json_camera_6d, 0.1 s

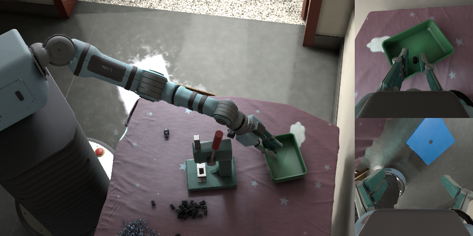R -582 555 1341, 10 50 86, -85 50 -19, 120. L 308 102 1620, 71 51 48, -30 84 -45, 24. Camera 1524, -10 -50 -86
{"right": {"position": [-0.582, 0.555, 1.341], "rotation": [0.523, 0.708, -0.475, -0.846, 0.498, -0.190], "gripper": 0.120}, "left": {"position": [0.308, 0.102, 1.620], "rotation": [0.640, -0.178, -0.748, -0.298, 0.840, -0.454], "gripper": 0.024}}

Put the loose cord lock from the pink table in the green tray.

{"right": {"position": [-0.582, 0.555, 1.341], "rotation": [0.523, 0.707, -0.475, -0.846, 0.498, -0.190], "gripper": 0.120}, "left": {"position": [0.307, 0.100, 1.617], "rotation": [0.640, -0.178, -0.748, -0.298, 0.840, -0.455], "gripper": 0.024}}
